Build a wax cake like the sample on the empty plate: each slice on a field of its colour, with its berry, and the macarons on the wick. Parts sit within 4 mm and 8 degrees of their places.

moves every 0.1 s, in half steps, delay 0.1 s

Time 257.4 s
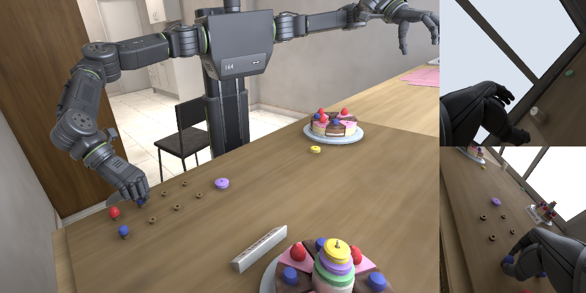C527 R444584358503600506592500460006t513526604i513553605m506537559r492534553l483533548e412513431 L636525423515593466462537585060t513497605i517424605m504425605r490424602l477423591e642504530

Rr500500498l500500498
Rm500500497r500500498l500500498
Rr500500498l500500498
R500496503
R500482503m500500498r500500498l500501498
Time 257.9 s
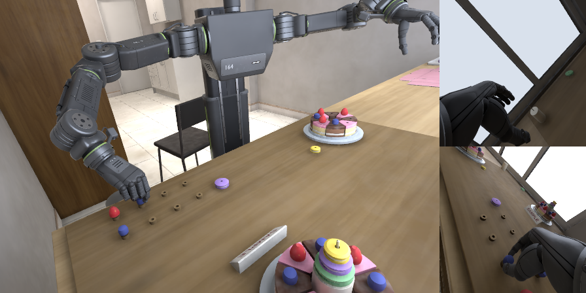C527 R444584358503600506592500460006t513526604i514553605m506537556r492534550l482533545e412513431 L636525423515593466462537585060t513497605i517424605m504425605r490424602l477423591e642504530

R504464505
R529450519500494500500
R558448535500488500500t502511497m500501498r500501498l500501499
R589460554500482500500
R607474565500478500500e492486506
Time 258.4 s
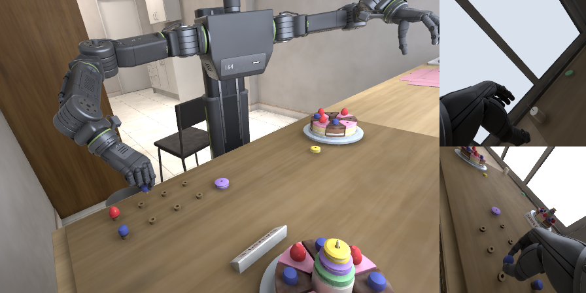C527 R450576362502600506593500464006t513527604i514553605m506538553r492534548l482534544e410511433 L635525423515593466462537585060t513497605i517424605m504425605r490424602l477423591e642504530

R616482571502476499500e499484498
R620484573502474499500
R620486573502476499500
R620486573502476499500i501490497r499501499l500501500
R620486573502476499500
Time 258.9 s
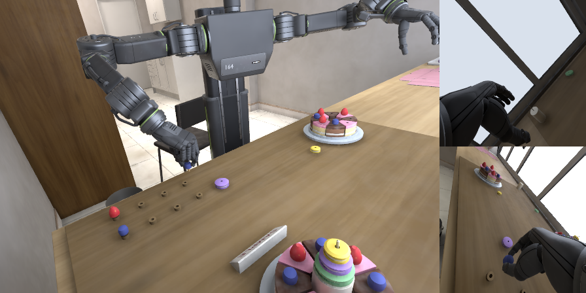C527 R478572378501600507598500482006t513527604i514553605m506538553r492535547l482535543e410508432 L636525423515593466462537585060t513497605i517424605m504425605r490424602l477423591e642504530

R622486575502474499500
R620486573500474500500e545490460
R620488573500474500500e551486455
R620486573500476497500e559486452
R620486573500476497500e569486449 Le498498497
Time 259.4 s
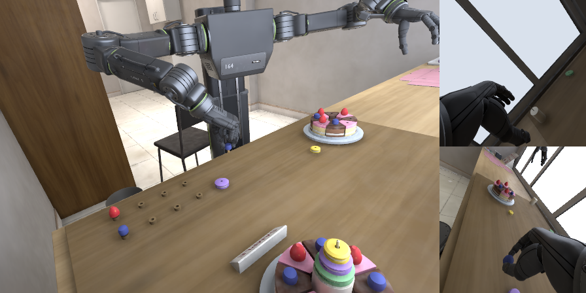C527 R504570393499600507600501501006t513527604i513553605m506538553r491536547l482535543e420506424 L636525423515593466462537585060t513497605i517424605m504425605r490424602l477423591e642504530

R620486573500476497500e581484448
R619486574500476500500
R618486573500476500500
R618486573502476499500
R619486571500474497500e608490461
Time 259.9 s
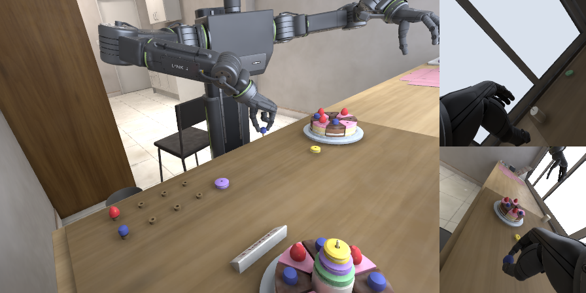C527 R530567408498600507598501519006t513527604i513553605m506538553r491536547l482535543e439502413 L636525423515593466462537585060t513497605i517424605m504425605r490424602l477423591e641504530

R619486571500474497500e617492467
R620486573499476498500e620492474
R619488574500476500500e629498483
R618486573502476499500e627502491
R618486573500476497500e629504500 Le499506496
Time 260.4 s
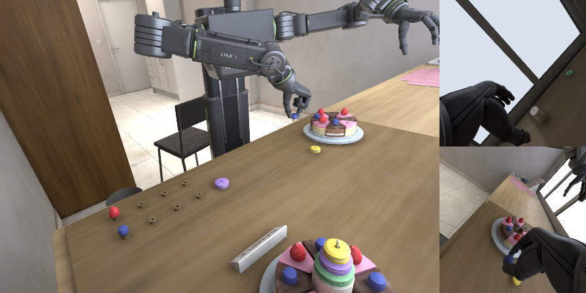C527 R553564422497600507593501536006t513527604i513553605m506538553r491536547l482535543e459501408 L636525423515593466462537585060t513497605i517424605m504425605r490424602l477423591e641503531

R616486571500476497500e629510510
R616488571499476498500e629512520
R614494568499476498500e630520529
R607500565500478497500e619528534
R590512555500482497500e600534536
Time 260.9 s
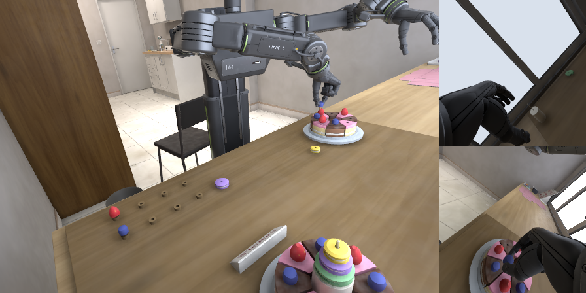C527 R581563439495600506584501554006t513527604i513553605m506538553r491536547l482535543e493503412 L636525423515593466462537585060t513497605i517424605m504425605r490424602l477423591e642504530

R569522544500486497500e578532532
R542526527e547534523
R521522512e525530514
R505514504 Le500502497
hold
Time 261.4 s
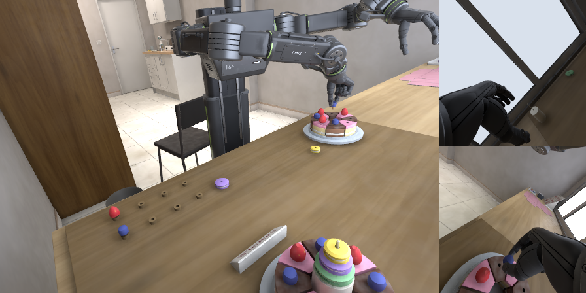C527 R591567444496600506581500559006t513527604i513553605m506538553r491536547l482535543e503509417 L636525423515593466462537585060t513497605i517424605m504425605r490424602l477423591e642503530

R497504502
hold
hold
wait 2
R494498499
hold
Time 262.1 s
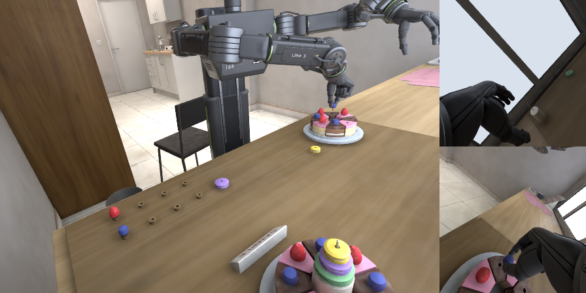C527 R591568444496600506581500559006t513527604i513553605m506538553r491536547l482535543e503510417 L636525423515593466462537585060t513497605i517424605m504425605r490424602l477423591e642504530

hold
R496498501
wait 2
R497500502
R497504502500498500500
R496508505
R498510507
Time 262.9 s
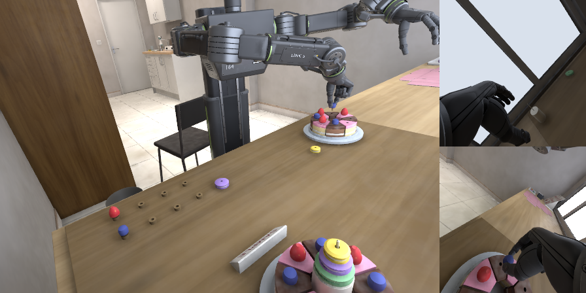C527 R591568444496600506581500559006t513527604i513553605m506538553r491536547l482535543e503511417 L636525423515593466462537585060t513497605i517424605m504425605r490424602l477423591e642504530

R498512507
R498512504e502518503
R497510502e501520502
R497508502e501516502
R497508502e501512502
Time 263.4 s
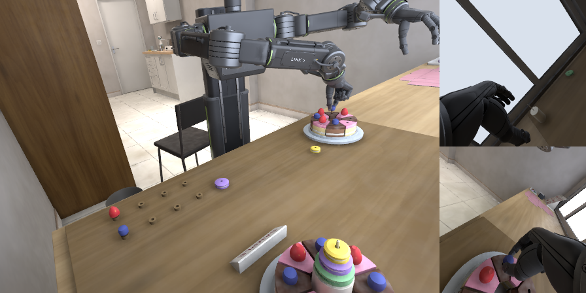C527 R591571445496600506580500559006t513527604i513553605m506538553r491536547l482535543e503514417 L636525423515593466462537585060t513497605i517424605m504425605r490424602l477423591e642505530

Re501506502
hold
hold
hold
R498502501
R498506501
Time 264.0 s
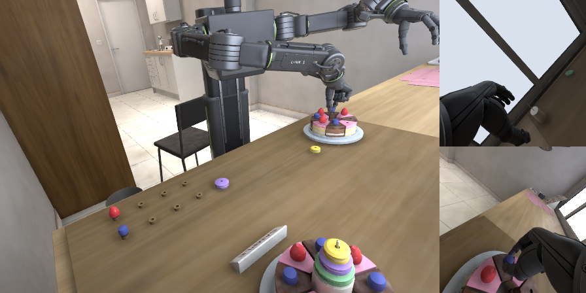C527 R591572445496600506580500559006t513527604i513553605m506538553r491536547l482535543e503514417 L636525423515593466462537585060t513497605i517424605m504425605r490424602l477423591e642505530

hold
R497506502t501508498i501492498
Rt500503499i500497499
Rt500499500i500501500
Rt500499500i500501500
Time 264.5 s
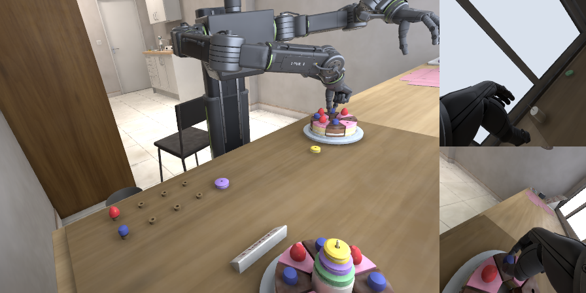C527 R591573445496600506580500560008t513526604i513554605m506538553r491536547l482535543e503515417 L636525423515593466462537585060t513497605i517424605m504425605r490424602l477423591e642505530

Rt500498500i500502500
Rt500498500i500502500
Rt500496500i500504500
Ri500503500r500500501
Rt500496500m500499504r500498502l500500502
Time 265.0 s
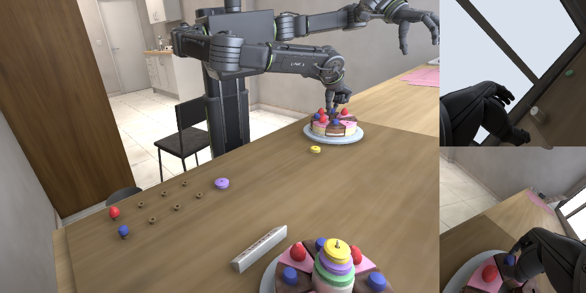C527 R591573445496600506580500560014t513522604i513558605m506538553r491536547l482535543e503515417 L636525423515593466462537585060t513497605i517424605m504425605r490424602l477423591e642505530

Rm500500505r500498505l500498504
R497494500i500501500m499500505r500499504l501497504
R497480500m499500505l501498504
R493462498499502498500t500498500i500503500r500500502l500500502
R473450483499508498500m500500502l500500502
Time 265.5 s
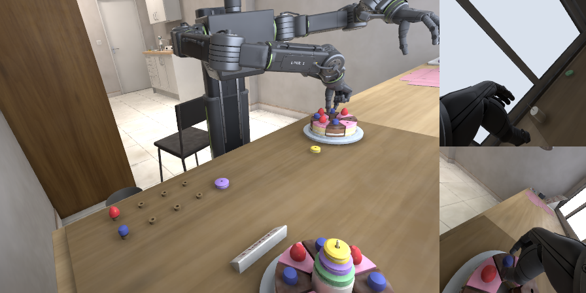C527 R591570445496600506580500559017t513519604i513560605m505537560r491534552l482533548e503514417 L636525423515593466462537585060t513497605i517424605m504425605r490424602l477423591e642505530

R446448463499518498500t500498500m500500502r500500502
R415464441500528500500
R397482427500536500500r500500502l501500501e386464462
R387496419501540502500m500499501e376468469
R383502417501540502500e373474479 Le500496500
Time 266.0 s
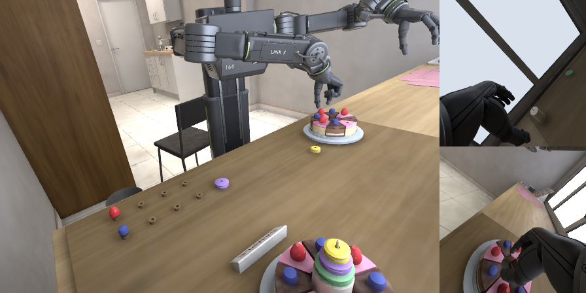C527 R574564433498600506591499542020t513517604i513562605m505537562r491534555l482533550e482506409 L636525423515593466462537585060t513497605i517424605m504425605r490424602l477423591e642504530

R383504417501540502500e375484488
R384504416500540500500e372486497
R384506416500540500500e380490506
R384506416500540500500
R384504416501540502500
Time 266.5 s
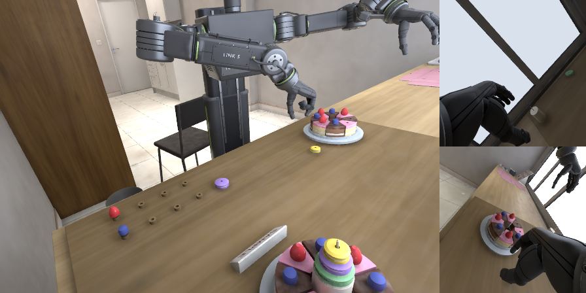C527 R550565415501600507599499513019t513517604i513562605m505536562r491534555l482533550e455503409 L636525423515593466462537585060t513497605i517424605m504425605r490424602l477423591e641504531

R384506419501540502500
R384506419500540503500e396498534
R384506419498540501500e404498538
R384506416498540501500e415498540
R384506416500540500500
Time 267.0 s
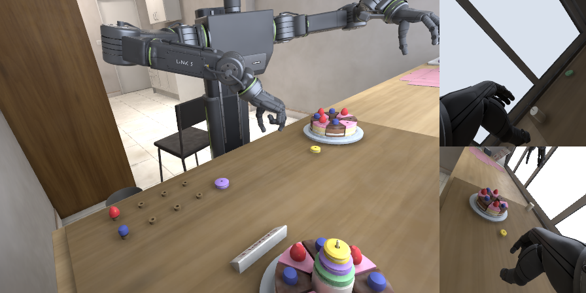C527 R525566397502600506598499483019t513517604i513562605m505536562r491534555l482533550e432503416 L636525423515593466462537585060t513497605i517424605m504425605r490424602l477423591e641504530

R384506416501540502500
R385504418501542502500
R385506418500540503500
R385506418498540501500e453502537
R387506417498540501500
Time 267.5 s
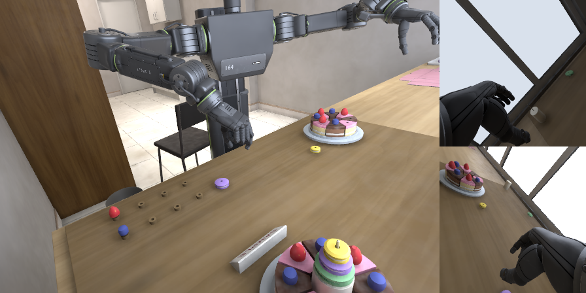C527 R500568378504600506589500454019t513517604i513562605m505536562r491534555l482533550e418505425 L636525423515593466462537585060t513497605i517424605m504425605r490424602l477423591e641504530

R387504417498540501500
R387504417500542500500
R385504418500540500500
R385504418500540500500
R385504418498540501500
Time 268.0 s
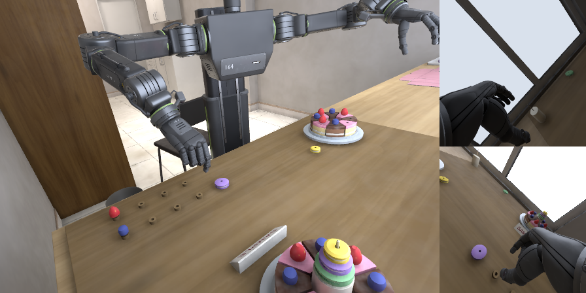C527 R476569360506600505571500430019t513517604i513562605m505536562r491534555l482533550e412507430 L636525423515593466462537585060t513497605i517424605m504425605r490424602l477423591e642504530

R387504417498542501500e502502499
R388506418498542501500e509502489
R392504420498540501500e514500482
R397508424498536501500
R414514437498530501500
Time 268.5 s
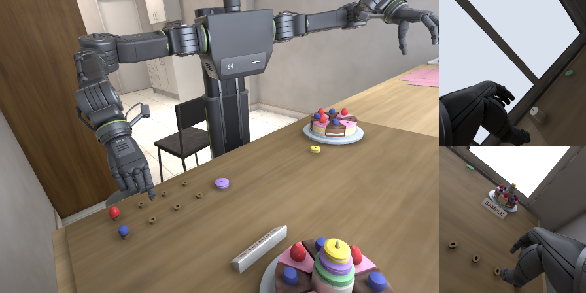C527 R454570344507600504549500413019t513517604i513562605m505536562r491534555l482533550e413507430 L636525423515593466462537585060t513497605i517424605m504425605r490424602l477423591e642504530

R433522450498524501500
R459526468498516501500
R480524483
R494516495498504501500
hold
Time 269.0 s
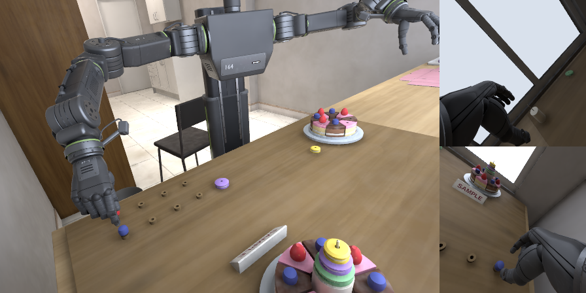C527 R442575335507600502537500407019t513517604i513562605m505536562r491534555l482533550e418511426 L636525423515593466462537585060t513497605i517424605m504425605r490424602l477423591e641504530

hold
hold
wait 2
R502498503
R505498504
hold
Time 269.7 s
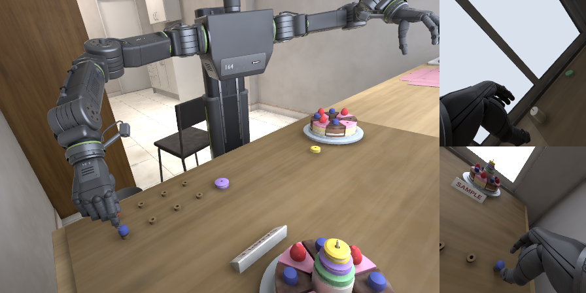C527 R443576335507600502536499407019t513517604i513562605m505536562r491534555l482533550e418511426 L636525423515593466462537585060t513497605i517424605m504425605r490424602l477423591e641504530

hold
hold
R500512503501500502500
R498526501
R498536501
R498538501
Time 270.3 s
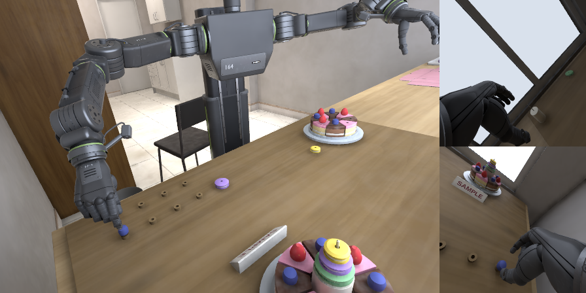C527 R443578335506600503536500407019t513517604i513562605m505536562r491534555l482533550e419512425 L636525423515593466462537585060t513497605i517424605m504425605r490424602l477423591e641504530

R500528503
R500518503t500502500i500498500
R500508503t500508500i500493500
R500504503t500512500i500489500
R500502503t500511500i500489500
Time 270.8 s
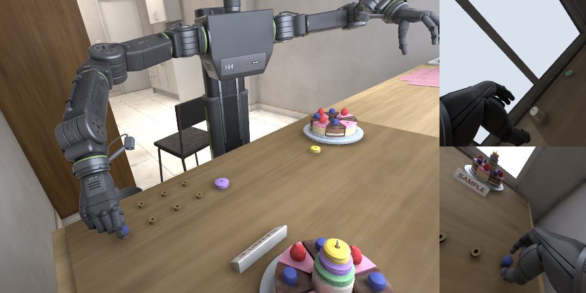C527 R443584335506600503536500407013t513521604i513558605m505536562r491534555l482533550e420515424 L636525423515593466462537585060t513497605i517424605m504425605r490424602l477423591e641504530

Rt500502499i500497499
Rt501506498i501494498m500500498r500500498l500500499
Rt501510496i501490496m500500497l500500498
Ri501491497r500500497
Rt501511497i502490497m500500497l501500498
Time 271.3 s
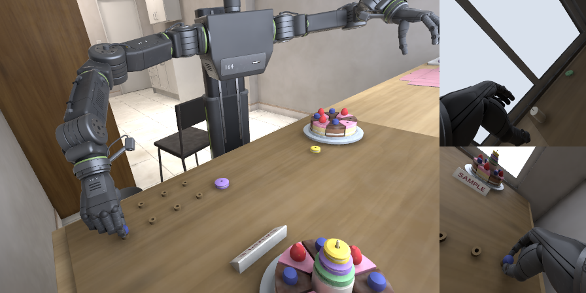C527 R443584335506600503536500407006t513526604i513553605m505536560r491534554l482533549e420515424 L636525423515593466462537585060t513497605i517424605m504425605r490424602l477423591e641504530

Rm500500497r500500498l501501498
Rr500500498
Ri501490497m500500497r500500498l500500498
R501496502
R501480502m500500498r500500498l500500498
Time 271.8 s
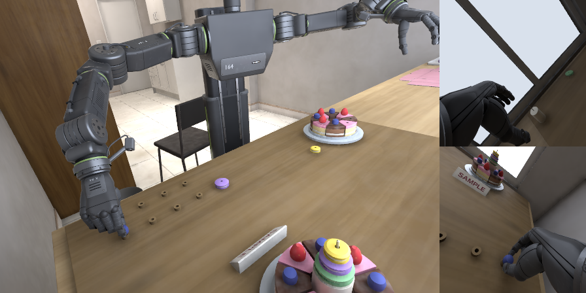C527 R443584335506600503536500407006t513527604i514553605m505537557r491534551l482533546e420515424 L636525423515593466462537585060t513497605i517424605m504425605r490424602l477423591e641504530

R506464505m500500498r500501498
R527452520500498500500e483468510
R557450537500494500500e478460514
R587460555500490500500m500501499r500501499l500501499
R606472566500488500500
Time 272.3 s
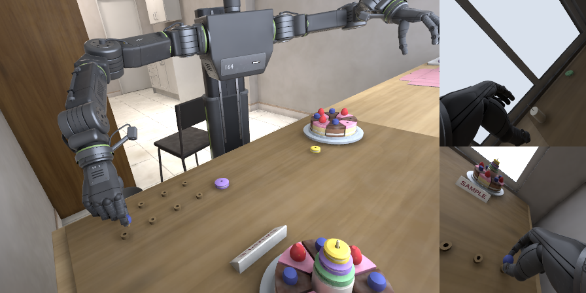C527 R448576338506600502538500407006t513527604i513553605m505537554r492534549l482534544e416508427 L635525423515593466462537585060t513497605i517424605m504425605r490424602l477423591e641504530

R616482574500488500500
R620486573502488499500
R622486575502488499500r500501499l500501499e508482494
R620488576502488499500
R620488576500488500500
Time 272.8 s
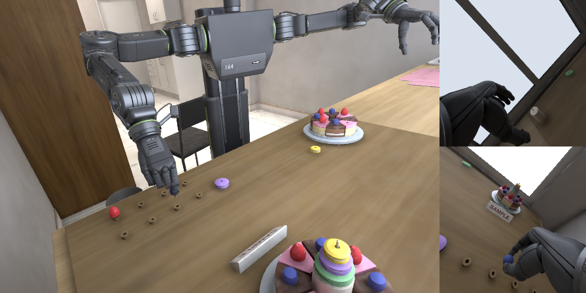C527 R473573353506600503546500411006t513527604i513553605m505538553r492536547l482535543e415504428 L636525423515593466462537585060t513497605i517424605m504425605r490424602l477423591e642504530

R620488576500488500500
R619488574502488499500
R619488574502488499500e547488466
R619486574502488499500
R619486574500488500500
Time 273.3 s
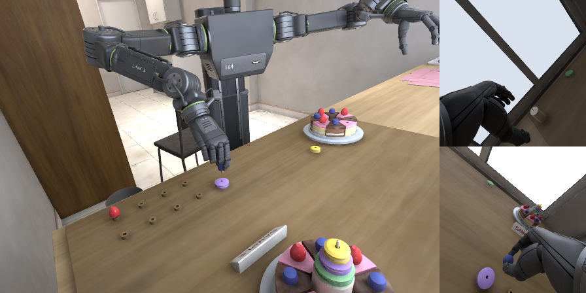C527 R499570369505600504553500415006t513527604i513553605m505538553r492536547l481535543e423502422 L636525423515593466462537585060t513497605i517424605m504425605r490424602l477423591e642505530

R619486574500488500500
R619488574500488500500
R618488573502488499500e582492460
R618488573502488499500e593492462
R618486573500488497500e601492466
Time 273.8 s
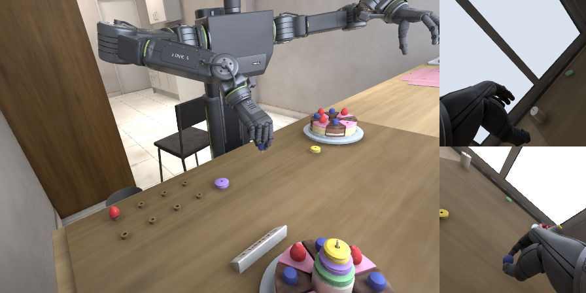C527 R525568385505600504560501420006t513527604i513553605m505538553r492536547l481535543e439501413 L636525423515593466462537585060t513497605i517424605m504425605r490424602l477423591e641504530

R617488575499488498500e602498470
R616488574499488498500e607496476
R616488574500488500500
R618488573502488499500
R618486573502488499500
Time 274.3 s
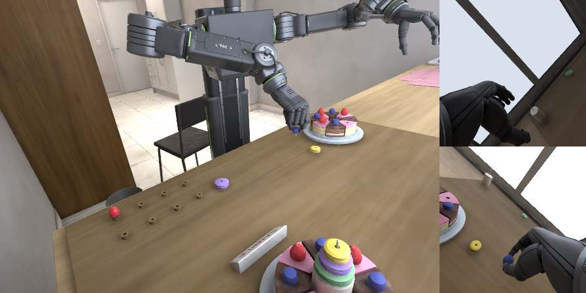C527 R551565400504600505567501426006t513527604i513553605m505538553r492536547l481535543e463500408 L636525423515593466462537585060t513497605i517424605m504425605r490424602l477423591e641504530

R616486574500488497500e621498506
R616488574499488498500
R616488574499490498500
R615490572499490498500
R611494570499490498500e609508534
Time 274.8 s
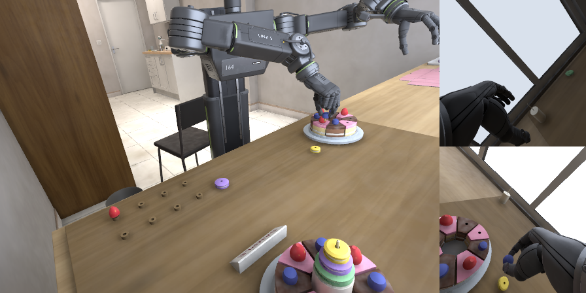C527 R574563414504600505573501431006t513527604i513553605m505538553r492536547l481535543e483500410 L636525423515593466462537585060t513497605i517424605m504425605r490424602l477423591e642504530

R606500566500488497500
R589510557500490497500e586536536
R567522545500492497500e561560530 Le500502497
R539526526e536564518
R518524511e521550512
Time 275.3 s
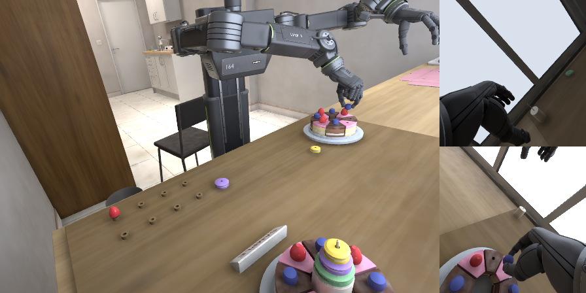C527 R596564428504600506578501437006t513527604i513553605m505538553r492536547l481535543e504505417 L636525423515593466462537585060t513497605i517424605m504425605r490424602l477423591e642504530

R505516504e509530506
Re501514502
hold
hold
hold
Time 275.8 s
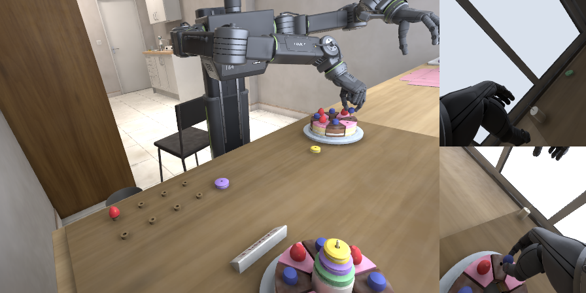C527 R599568429504600506578500438006t513527604i513553605m505538553r492536547l481535543e506512419 L636525423515593466462537585060t513497605i517424605m504425605r490424602l477423591e642504530

hold
hold
R496498501
R493498500
hold
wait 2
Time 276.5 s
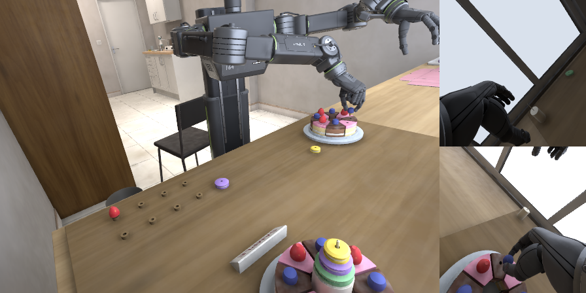C527 R598568429504600506578500437006t513527604i513553605m505538553r492536547l481535543e506512418 L636525423515593466462537585060t513497605i517424605m504425605r490424602l477423591e642504530

hold
R498500501
R501504502
R504508502e506514505
R504512502498500501500e508522507
R502512503e508524507
R500512503e504526505
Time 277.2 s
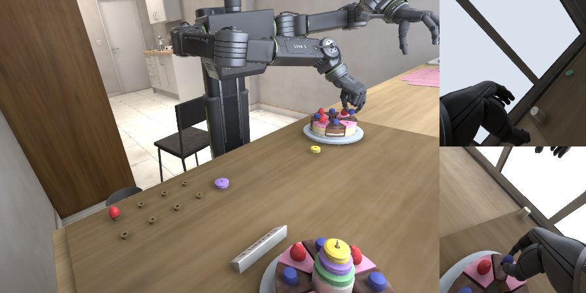C527 R599570429504600505578500438006t513527604i513553605m505538553r492536547l481535543e507514419 L636525423515593466462537585060t513497605i517424605m504425605r490424602l477423591e642504530

R498508501e497526502
R497508500e497526502
R497506500e500520503
hold
hold
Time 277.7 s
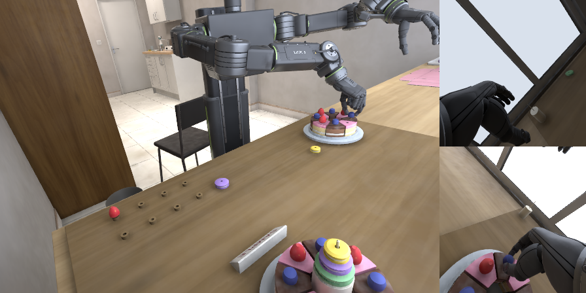C527 R599572429504600505578500437006t513527604i513553605m505538553r492536547l481535543e506519420 L636525423515593466462537585060t513497605i517424605m504425605r490424602l477423591e642504530

hold
R497502502
R497504502e501520504
R497506502e498524504
R497506500t500507498i501492498e499528506
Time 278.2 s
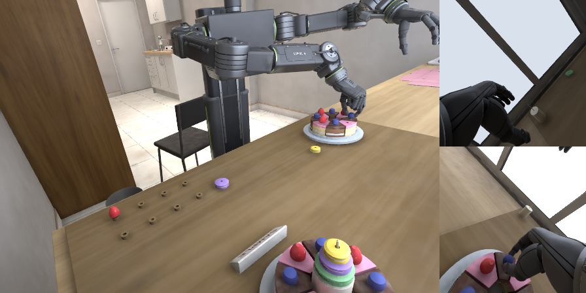C527 R599572429504600505578500438006t513527604i513553605m505538553r492536547l481535543e506520420 L636525423515593466462537585060t513497605i517424605m504425605r490424602l477423591e642504530

Rt500503499i500497499
Rt500499500i500501500
Rt500499500i500501500
Rt500498500i500502500
Rt500498500i500502500
